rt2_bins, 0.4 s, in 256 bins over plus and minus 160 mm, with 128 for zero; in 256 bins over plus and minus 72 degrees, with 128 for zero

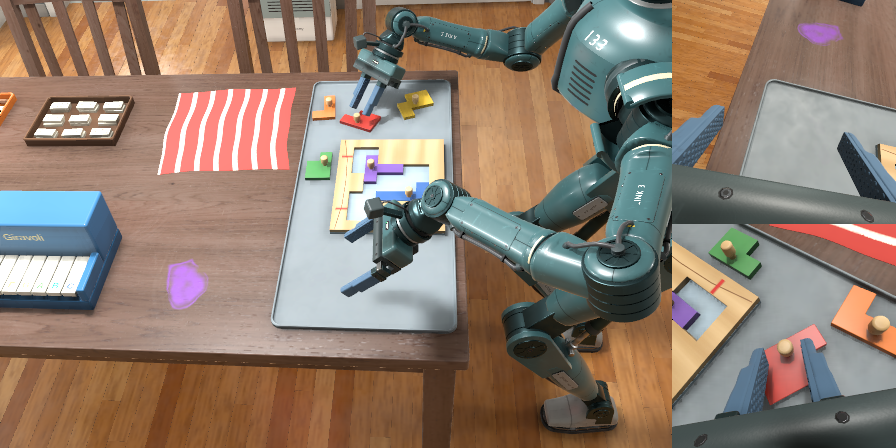R 542 -220 49, 44 50 -75, 74 -67 0, 33. L 515 325 149, 75 4 -66, 3 -100 -2, 110. Base. Camera 393 1077 1073, 12 -67 -74, -99 -9 -8

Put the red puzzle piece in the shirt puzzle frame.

0 135 135 117 128 128 128 179 128 128 128 128 128 128 1 128 128 128
